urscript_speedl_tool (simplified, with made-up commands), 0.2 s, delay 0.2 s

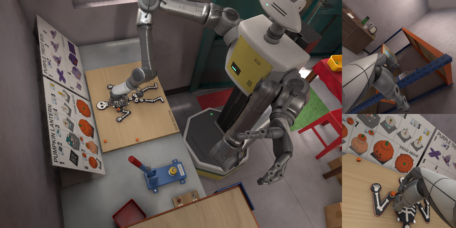R -162 1053 688, -4 99 -10, -100 -4 -8, 4, tips 17 37 122, 19 66 123, 7 47 76, -11 45 67. L 264 534 221, -92 3 -39, -39 -8 92, 104, tips 9 10 133, 25 -112 135, 7 -113 135, -11 -113 131. Base. Camera 1108, 9 85 52, 99 -11 0

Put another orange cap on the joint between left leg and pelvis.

right: speedl(in_tool([-0.207, -0.136, -0.050, 0.02, -0.09, 0.00]), a=5)
right: rq_move(225)
right: set_thumb([0.000, 0.000, 0.000])
right: set_index([0.000, 0.000, 0.000])
right: set_middle([-0.005, 0.001, 0.011])
right: set_ring([0.000, 0.000, 0.000])
left: speedl(in_tool([0.000, 0.002, 0.002, 0.00, 0.00, 0.00]), a=5)
left: rq_move(0)
left: set_thumb([0.000, 0.000, 0.000])
left: set_index([0.000, 0.000, 0.000])
left: set_middle([0.000, 0.000, 0.000])
left: set_ring([0.000, 0.000, 0.000])
set_base([-0.002, 0.000, 0.00])
